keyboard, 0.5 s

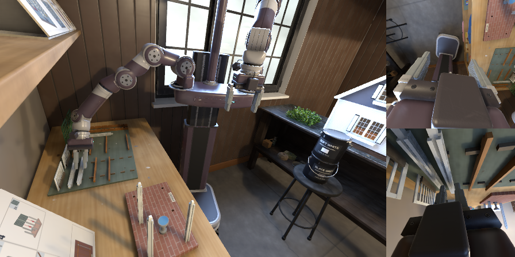R -443 558 607, 15 81 -56, 91 10 39, 22. L 200 205 599, 0 100 0, -99 0 -14, 94. Base. Camera 1448, 5 46 89, 99 -11 0

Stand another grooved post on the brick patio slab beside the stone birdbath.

R> d2 f11 s8
